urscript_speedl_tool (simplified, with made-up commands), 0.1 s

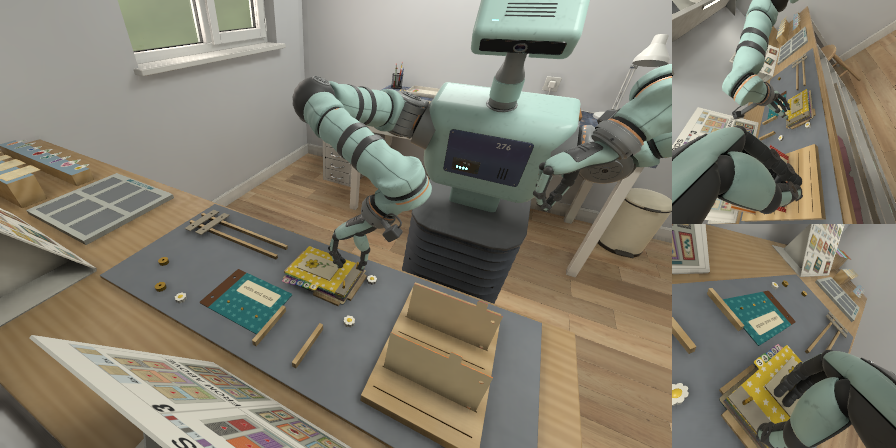R 36 444 482, 8 99 -11, -93 11 36, 28, tips 12 19 105, 18 60 105, 3 60 105. L 367 292 478, 0 100 0, 100 0 6, 0, tips 12 -34 104, 18 -42 105, 4 -41 105. Base. Camera 1345, 1 58 81, 100 -2 0

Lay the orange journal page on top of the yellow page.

right: speedl(in_tool([0.056, -0.019, -0.032, 0.58, 0.15, -0.43]), a=5)
right: rq_move(167)
right: set_thumb([0.000, 0.000, 0.000])
right: set_index([0.000, 0.000, 0.000])
right: set_middle([0.000, 0.000, 0.000])
left: speedl(in_tool([0.000, 0.000, 0.000, 0.00, 0.00, 0.00]), a=5)
left: rq_move(255)
left: set_thumb([0.000, 0.000, 0.000])
left: set_index([0.000, 0.000, 0.000])
left: set_middle([0.000, 0.000, 0.000])
set_base([0.000, 0.000, 0.00])
